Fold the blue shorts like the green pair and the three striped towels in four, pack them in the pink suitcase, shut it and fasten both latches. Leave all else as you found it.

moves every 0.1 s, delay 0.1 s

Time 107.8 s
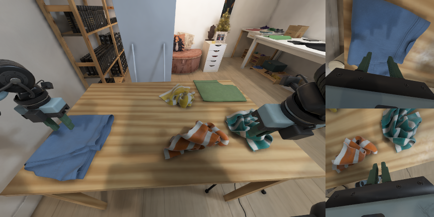C543 R571569298500597525600500497011e641529253 L406584311501600500599499511046e367542245 E494543

L551504491500496499500
L552504492501496499500
L551505492501497498500
L550505491500497498500
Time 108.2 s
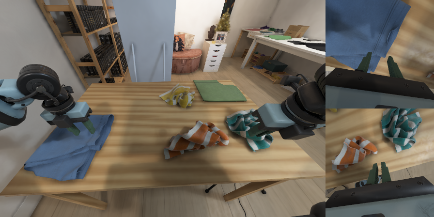C543 R571569298500597525600500497011e641529253 L431586307503600502598496517046e374543255 E494543

L550504491500496498500e519501523
L550504491500496498500e522499524
L551504491500497498500
L550504492500497499500
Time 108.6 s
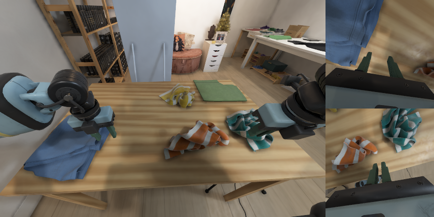C543 R571568298500597525600500497011e641529253 L453587304506600502597494522046e384543266 E494543

L550505492500496499500
L550505491501496498500
L550505491501497498500
L550504491500497498500
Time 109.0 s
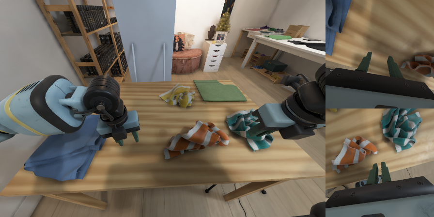C543 R571569298500597525600500497011e641529253 L472589301507600503596493527046e394545274 E494543

L550504492500496498500e539500519
L550504492501496498500
L550504491501497499500
L547505491500497499500
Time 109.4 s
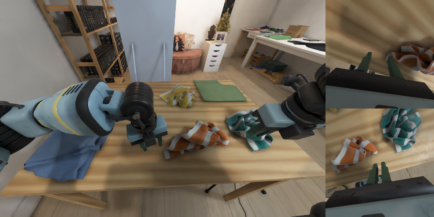C543 R571569298500597525600500497011e641529253 L496591297509600503594491533046e416546284 E494543

L530503495
hold
hold
hold
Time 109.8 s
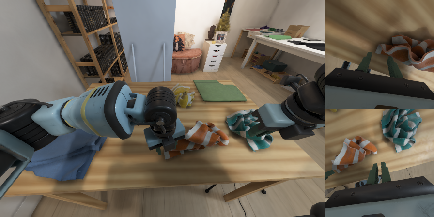C543 R571569298500597525600500497011e641529253 L504592296509600504593490534046e423546286 E494543

hold
hold
L500509497
L500518495
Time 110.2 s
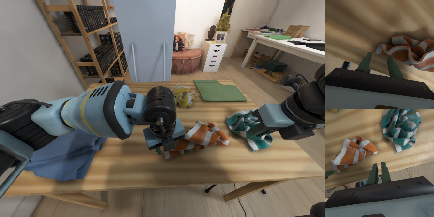C543 R571569298500597525600500497011e641529253 L503594296509599504593490534046e423547286 E494543

L500522494500500501500
L500521494
L500516498
L499511503
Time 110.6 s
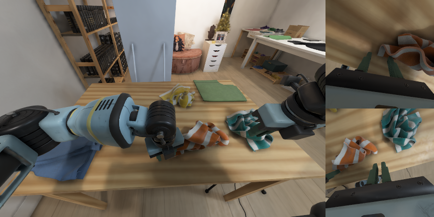C543 R571569298500597525600500497011e641529253 L504601294508600504594491534046e423551286 E494543

L498508506
L498507505
L499505502
hold
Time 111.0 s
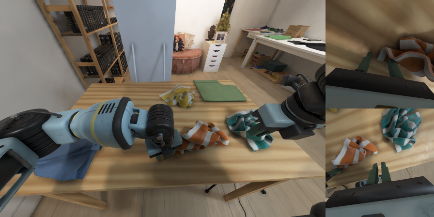C543 R571569298500597525600500497011e641529253 L503605296508600504594491534046e422553285 E494543

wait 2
L500501501
hold
L500501500
hold
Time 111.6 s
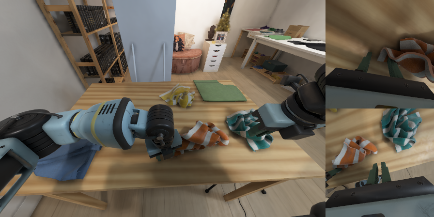C543 R571569298500597525600500497011e641529253 L503605296508600504594491534046e422554285 E494543

hold
L500502500
L500503500499500500500
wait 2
L503503501501500499487
L506503502501500498500
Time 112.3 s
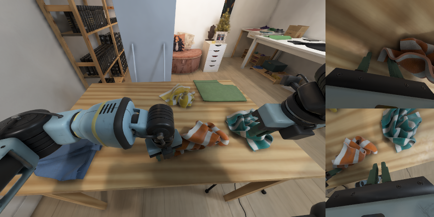C543 R571569298500597525600500497011e641529253 L503605296508600503594491534046e423554285 E494543

hold
hold
hold
hold
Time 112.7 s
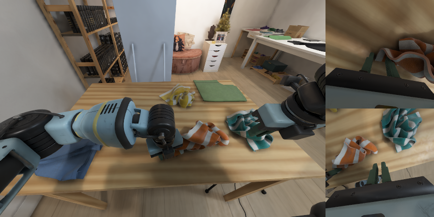C542 R571569298500597526600500497011e641529253 L504605296509600503593491534034e423554285 E494543

hold
L506502502501500499487
L508502503
L507502502
hold
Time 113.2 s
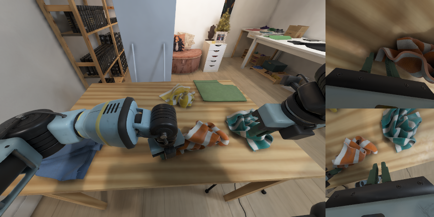C543 R571569298500597525600500497011e641529253 L505605297509600504594490534034e425554286 E494543

hold
hold
hold
L500502500500500500497
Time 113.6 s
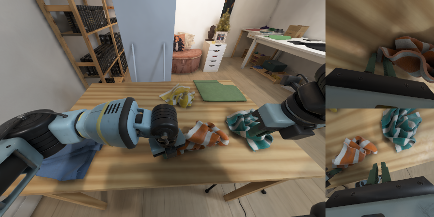C543 R571569298500597525600500497011e641529253 L506605297510599504593490534021e425554286 E494543

hold
hold
L500502500499500500481
L502501501499500502500
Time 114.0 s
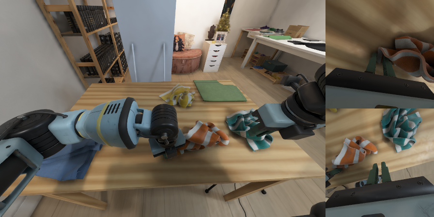C543 R571569298500597525600500497011e641529253 L506605297510599504593489534012e425554286 E494543

L503501502499500504500
L503502502
hold
hold
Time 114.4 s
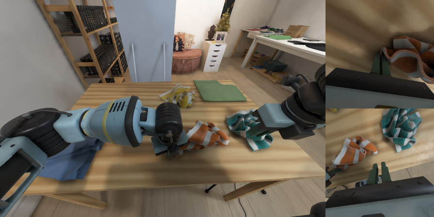C543 R571569298500597526600500497011e641529253 L507605297507600503594493534003e428553286 E494543

hold
L500489504500507504500
L500476508500514507500
L500471510501518505500
L499474510502518502500
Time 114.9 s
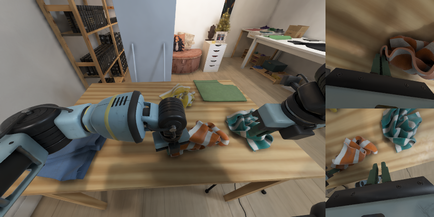C543 R571569298500597525600500497011e641529253 L507600299502600502597497525003e431549287 E494543

L498477510502518500500
L497478510502518500500
L497479510503518500500
L497480510503518500500
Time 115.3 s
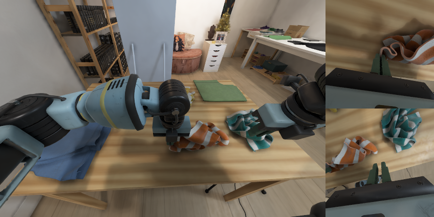C543 R571569298500597525600500497011e641529253 L506590303502600504600498498003e431543288 E494543

L496481509503518501500
L495481509503518501500
L495482510503517501500
L495482510503517501500
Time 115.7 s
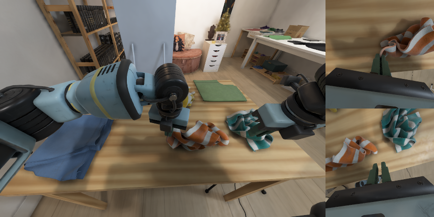C543 R571569298500597525600500497011e641529253 L504580308503600509595500469003e429537287 E494543

L494483510503518501500
L493483510503518501500
L493483510503518501500
L492483510503517501500
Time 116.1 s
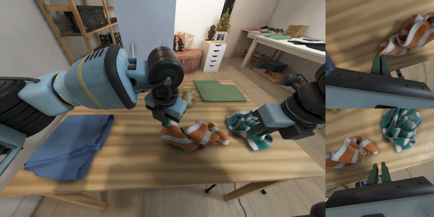C543 R571569298500597525600500497011e641529253 L502573312505599513584503445003e426533287 E494543

L491483510503517502500
L491484510503518502500
L491484510503518502500
L490483510503518502500
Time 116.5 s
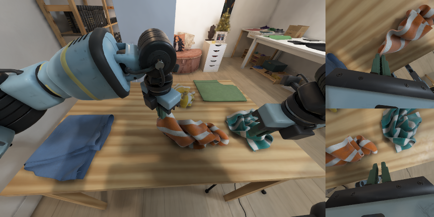C543 R571569298500597525600500497011e641529253 L498566316506599516567508426003e423529286 E494543

L490484510503518502500
L489485510503517502500
L488484510504517503500
L488484510504517503500
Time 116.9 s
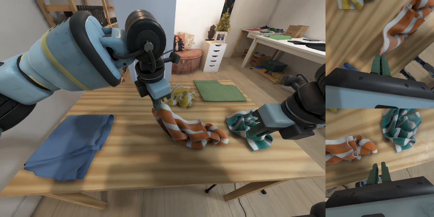C543 R571569298500597525600500497011e641529253 L494560320508598518548512413003e421527285 E494543

L488485510504517503500
L486485510504517503500
L486484510504518503500
L487486509503517503500
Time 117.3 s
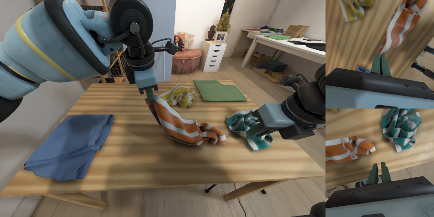C543 R571569298500597525600500497011e641529253 L488553324508597522524520405003e417524283 E494543

L491491506502510502500
hold
hold
hold
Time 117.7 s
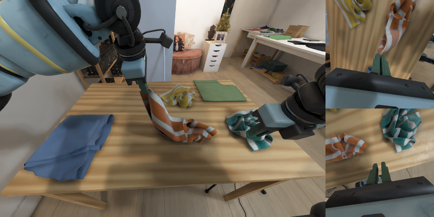C543 R571569298500597525600500497011e641529253 L485549326510597524509523403003e415523282 E494543

hold
R500501500 L501499500
L501497500
Re500496500 L500494500e501495499
